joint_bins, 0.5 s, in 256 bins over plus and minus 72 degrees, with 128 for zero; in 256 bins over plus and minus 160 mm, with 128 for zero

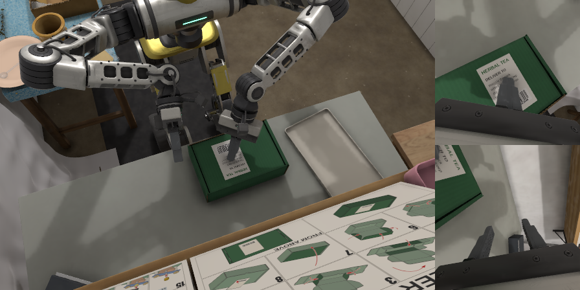R joints 128 42 -122 135 40 -85 -159, 484 -186 973, 90 -19 -40, 39 -8 92, 55. L joints 120 17 -118 100 -89 39 44, 499 -40 893, 43 -39 -82, -68 -73 0, 0. Torso joints 270. Base. Camera 859 -235 1821, -39 17 -90, 37 93 1

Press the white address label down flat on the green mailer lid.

134 142 126 116 136 139 109 140 129 129 129 130 129 129 128 0 128 128 128 128
